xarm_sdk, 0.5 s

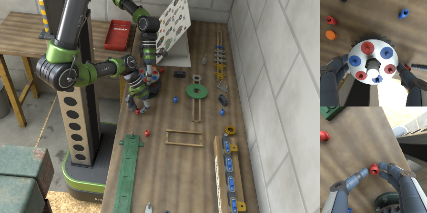R 207 -149 851, 0 0 -100, -92 39 0, 23, tips 0 -21 146, 12 20 147, -12 20 147. L 225 10 928, 0 -1 -100, 23 -97 1, 104, tips 0 60 146, 12 -61 147, -12 -61 147. Base. Camera 341 -1113 1894, -2 69 -72, 99 12 8
right.set_servo_cartesian([207.0, -149.4, 850.8, 179.8, 0.0, -113.0])
right.set_gripper_position(158)
right.move_thumb(0.0, -20.8, 145.5)
right.move_index(11.5, 19.6, 147.0)
right.move_middle(-11.5, 20.0, 146.9)
left.set_servo_cartesian([224.8, 10.1, 927.8, 179.7, 0.1, 13.4])
left.set_gripper_position(699)
left.move_thumb(0.0, 59.8, 146.1)
left.move_index(11.5, -61.2, 147.1)
left.move_middle(-11.5, -61.0, 147.3)
base.move(0.0, 0.0, 0.0)

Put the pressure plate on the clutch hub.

right.set_servo_cartesian([207.0, -149.4, 850.9, 179.9, 0.1, -113.0])
right.move_thumb(0.0, -20.7, 145.4)
right.move_index(11.5, 19.1, 147.1)
right.move_middle(-11.5, 20.1, 146.9)
left.set_servo_cartesian([225.0, 10.1, 918.2, 179.8, 0.1, 13.4])
left.set_gripper_position(601)
left.move_thumb(0.0, 29.1, 146.2)
left.move_index(11.5, -35.3, 148.1)
left.move_middle(-11.5, -35.1, 148.3)
base.move(0.0, 0.1, 0.0)
